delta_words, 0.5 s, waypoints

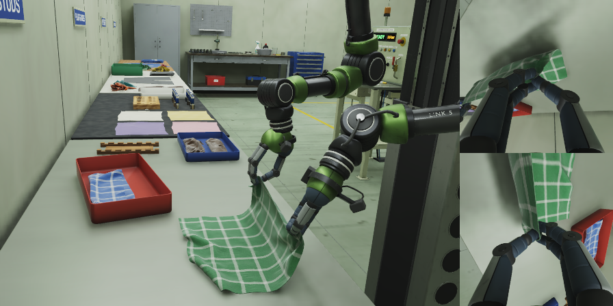R 89 373 1012, -43 89 -16, -87 -46 -18, 0, tips 0 -2 145, 12 6 147, -12 5 147. L 148 373 736, -35 91 23, -42 7 -91, 0, tips 0 1 145, 12 -8 147, -12 -2 146. Base. Camera 1316, 1 29 96, 100 -4 0

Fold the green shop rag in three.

R left 50 up 40 near 10 tipnear 2 tipleft 8t500523486i500481490m500482490 L left 50 up 40 near 10 tipaway 3 cw 2 tipleft 5 open 1t500480488i500519491m500514492 B500500500
